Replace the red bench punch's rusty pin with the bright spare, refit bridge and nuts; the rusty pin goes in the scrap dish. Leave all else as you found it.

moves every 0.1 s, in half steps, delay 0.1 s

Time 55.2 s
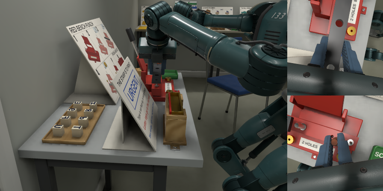C522 R516559490460590481457500590011e568524567 L514558442503586550600500495027e564533364

R526508582517514464500
R529516588518516457500
R529522588518516457500
R526528582515514465500
R526534576512510473500
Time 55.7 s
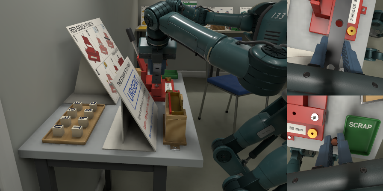C522 R523563512492600496469501595011e572522573 L514558442503587550600500495027e564533364

R520536563508506483500
R514534551505504491500
R509526535
R506518524
R502508510
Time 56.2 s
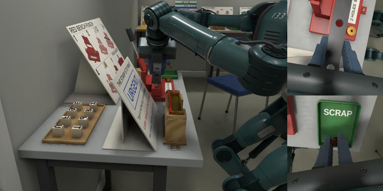C522 R527571524500600500473500596011e577525579 L514558442503587550600500495027e564533364

hold
R500500500
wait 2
R500504500
R500508500
R502514499
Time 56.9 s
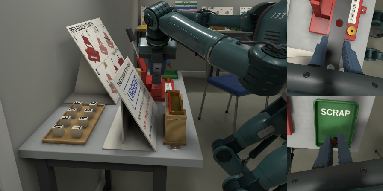C522 R527572524500600500473500596011e578525579 L514558442503587550600500495027e564533364

R502518499
R502522499
R500522500
R500518500
R500512500
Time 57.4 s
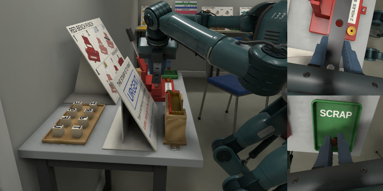C522 R527577524500600500473500596011e578528579 L514558442503587550600500495027e564533364

R500508500
R500506500500500500521
hold
hold
hold
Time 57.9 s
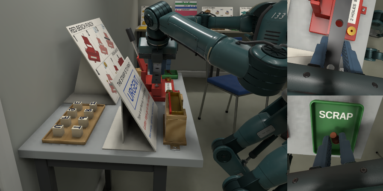C522 R527579524500600500473500596025e578528579 L514558442503587550600500495027e564533364

hold
hold
hold
hold
R496494500498500505500
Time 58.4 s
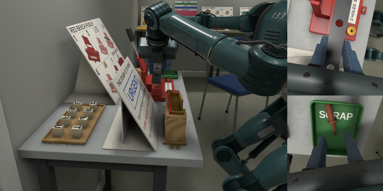C522 R527579524500600500473500596032e578528579 L514558442503587550600500495027e564533364

R489486500498500510500
R481474502495500518500
R472466502493498523500
R458464504489498529500
R445466505489498534500
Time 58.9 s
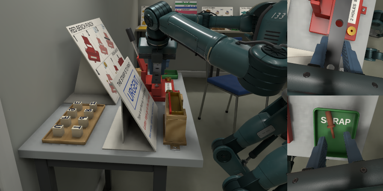C522 R523573524486599496472500596032e581527582 L514558442503587550600500495027e564533364

R433474508488500536500
R429484508488500536500
R430490510489500534500e510506508
R440492508491498528500e507502506
R456494505494498520500
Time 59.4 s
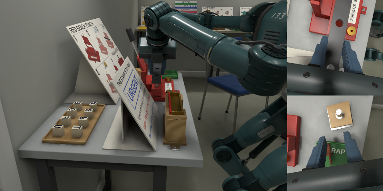C522 R505568527457589487471500596032e584528585 L514558442503587550600500495027e564533364

R473496503495500513500
R486498502497500508500
hold
hold
hold
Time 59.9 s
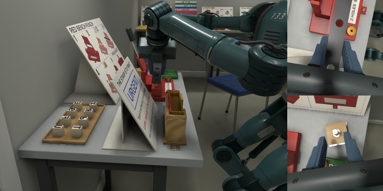C522 R500567528449585484471500596032e585529585 L514558442503587550600500495027e564533364

R499506498
R497510497
R491518495
R488524497
R485530496
R485532496
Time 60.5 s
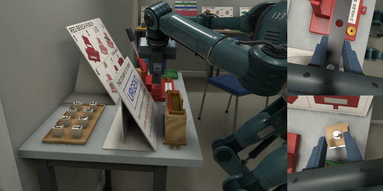C522 R498571527449585485471500596032e583531584 L514558442503587550600500495027e564533364

R487526495
R489518496
R493512499
R496506500
hold
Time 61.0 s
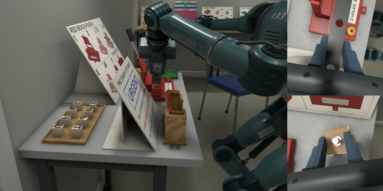C522 R495577527449585485471500596032e582533582 L514558442503587550600500495027e564533364

hold
R500500500500500500468
hold
hold
hold
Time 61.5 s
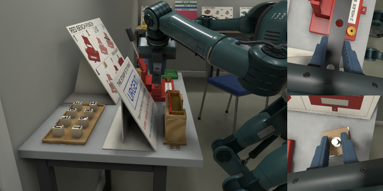C522 R495577526449585485471500596017e582533582 L514558442503587550600500495027e564533364

hold
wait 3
R500496500
R500490500
R500480500
R502474499
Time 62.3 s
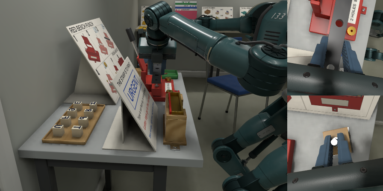C522 R495576526449585485471500596010e581532582 L514558442503587550600500495027e564533364

R502468499
R502464499
R503460497
R507458490
R516458477
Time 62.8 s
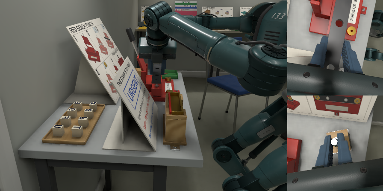C522 R495568526449585485471500596010e581529582 L514558442503587550600500495027e564533364

R524458465
R532464450
R536470435
R541482420
R537490413e466488463
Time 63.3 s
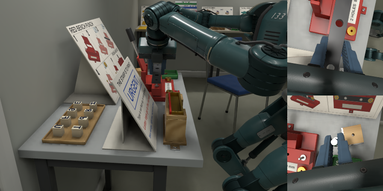C522 R502558515449585484471500596010e578526579 L514558442503587550600500495027e564533364

R537496407e461488454
R535502407e460492450
R532508415e463498448
R526512427e470500452
R517520446
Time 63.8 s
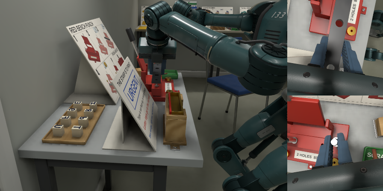C522 R511557490449585485471500596010e567524565 L514558442503587550600500495027e564533364

R510522465
R504522480
R500520491
R499514498
R500508500
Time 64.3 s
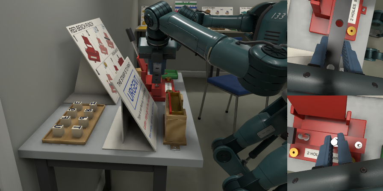C522 R513563483449585484471500596010e565526562 L514558442503587550600500495027e564533364

hold
hold
R500500500
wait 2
R500502500
R500504500
R500508500
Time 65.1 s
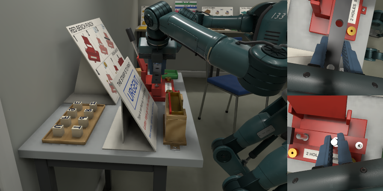C522 R513564483449585484471500596010e565526562 L514558442503587550600500495027e564533364

R500510500
R500512500
R500512500
R501512502
R501510502
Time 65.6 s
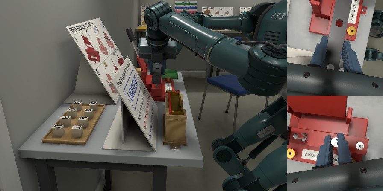C522 R513567483449585484471500596010e565528562 L514558442503587550600500495027e564533364

R502512499
R502512499
R500512500
R498510501
R500510500
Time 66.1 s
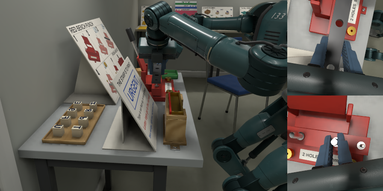C522 R513569483449585484470500596010e565529562 L514558442503587550600500495027e564533364

R500512500
R500510500
hold
hold
hold
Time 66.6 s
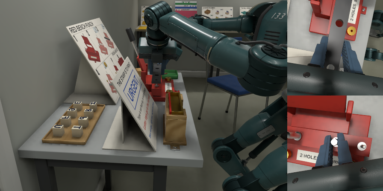C522 R513572483449585484470500596010e565531562 L514558442503587550600500495027e564533364

R500500500500500500522
hold
hold
hold
hold
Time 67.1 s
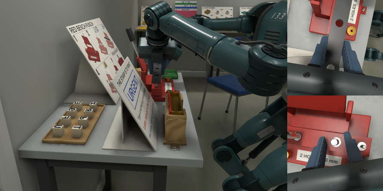C522 R513572483449585484471500596032e565531562 L514558442503587550600500495027e564533364

hold
R503496501
R505492502
R511484504499502498500
R516478506500504496500
R522474510502506490504
R531476515503512479500
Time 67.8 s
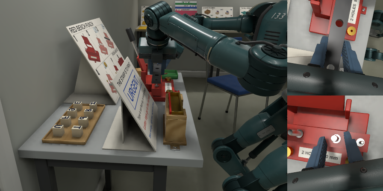C522 R516568484451586485472501596032e565528563 L514558442503587550600500495027e564533364

R535480519506522464500 L500498504
R539490522507530453500 L500500511
R538498525509532448500 L500502524
R530510524509528452500 L501504541
R522518521507522462500 L501504561e477496532
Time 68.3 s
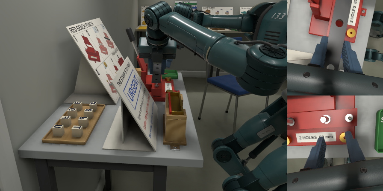C522 R524565488479598496492503600036e563525559 L514559444503587550600500495027e563533365

R512526517504516474500 L502506578e471496544
R504528514502508486500 L502506587e470500551
R498524510 L502508587e470498555
R496516506 L502510578e474500554
R496508502500500500500 L502512563
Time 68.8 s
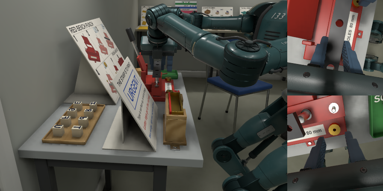C522 R527571492500600500505500600036e563528557 L515561466503587550600499495027e555533380

L503514545
L501514526
L500512511
L499510503
hold
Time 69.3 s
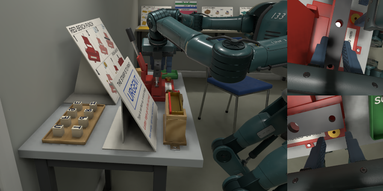C522 R527572492500600500505500600036e563528557 L515564474503587550600500495027e553534385

hold
hold
L500500500
L500504500
L500508500
L500510500
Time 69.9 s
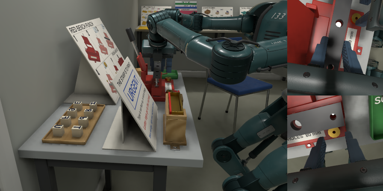C522 R527572492500600500505500600036e563528557 L515566474503587550600500495027e553535385

L501510497
L501512497
L500512500
L500512500
L500512500
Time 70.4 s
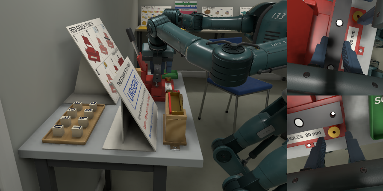C522 R527572492500600500505500600036e563528557 L516569474503587550600500495027e554536384

L500512500
L500510500
L500510500
L500512500
L500512500
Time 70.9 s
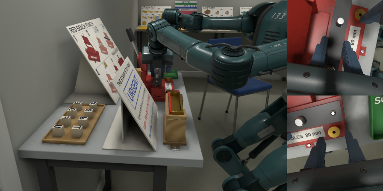C522 R527572492500600500505500600036e563528557 L516572474503586550600500495027e554538384

hold
L500502500
hold
hold
L500500500500500500517
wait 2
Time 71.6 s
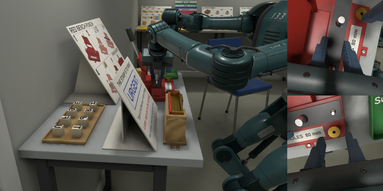C522 R527572492500600500505500600036e563528557 L515573474503586550600500495033e554538384

hold
L500498500
L501492497
L500482496
L500472491497494499500
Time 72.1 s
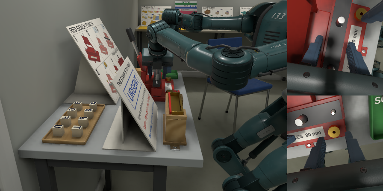C522 R527572492500600500505500600036e563528557 L516572474503586550600500495044e554538384

L502466486495484498492
L508466479490468493500
L512476473484448490500
L517486466477428484500
L522494461474414481500
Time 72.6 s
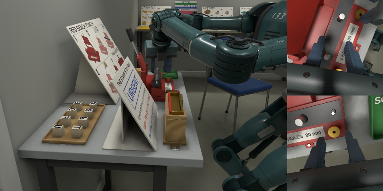C522 R527572492500600500505500600036e563528557 L517565469494591541597495524036e554530380

L525498458473406479500
L527504457473404479500
L528512459474404477500
L525520462477412478500
L518526468484426479500
